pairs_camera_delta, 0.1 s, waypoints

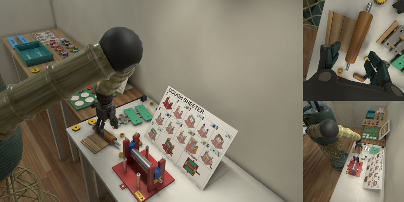R -222 141 1230, -5 82 58, 66 -41 63, 78. Base. Camera 913, 3 -82 -58

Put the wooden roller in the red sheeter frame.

position x=-5 y=+5 z=+10 rotation rx=+0.0 ry=+0.1 rz=+0.0 grip=-22 | base forward=+0 left=+0 turn_left=+0.0
